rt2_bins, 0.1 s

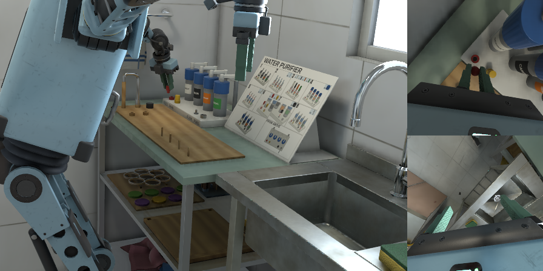R 334 -371 353, -1 0 -100, 42 91 0, 110. L 386 718 92, 28 24 -93, 67 -75 1, 18. Base. Camera -36 -1454 543, 25 93 -28, 97 -24 6

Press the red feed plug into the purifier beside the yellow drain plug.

0 128 128 128 128 128 128 0 128 128 128 128 128 128 254 128 128 128
